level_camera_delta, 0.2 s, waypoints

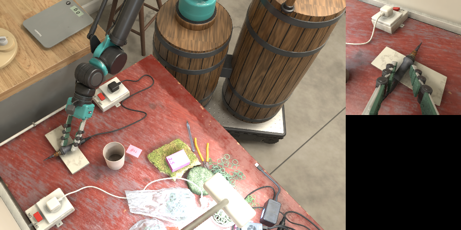R -273 1183 548, -27 68 -68, -87 14 48, 32. Camera 1222, 7 87 50, 100 -8 0

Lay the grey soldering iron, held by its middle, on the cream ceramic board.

R500500500500500500508
